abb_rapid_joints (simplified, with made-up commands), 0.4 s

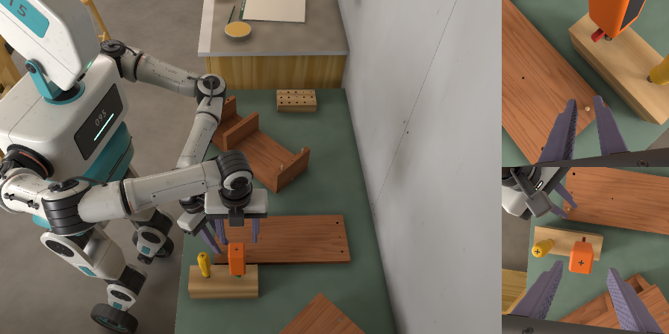R joints 120 18 -119 61 -56 89 107, 569 -160 285, 0 0 -100, 95 31 0, 64. L joints 82 3 -96 90 -121 77 76, 483 -91 74, 38 -11 -92, -28 -96 0, 24. Torso joints 369. Base. Camera 752 -626 1180, -19 59 -78, 96 30 -1
T_ROB_R: MoveAbsJ [120.2,18.2,-118.5,61.0,-56.4,89.3,107.2], v10, fine, tool0;
T_ROB_R: g_MoveTo 63.8;
T_ROB_L: MoveAbsJ [82.0,2.5,-96.1,90.1,-120.6,76.9,75.9], v10, fine, tool0;
T_ROB_L: g_MoveTo 24.1;
Set_torso [369.0];
Set_base [0.0,0.0,0.0];

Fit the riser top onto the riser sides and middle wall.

T_ROB_L: MoveAbsJ [79.4,2.2,-98.2,88.5,-123.2,74.6,76.2], v80, fine, tool0;
Set_base [0.1,0.1,0.0];
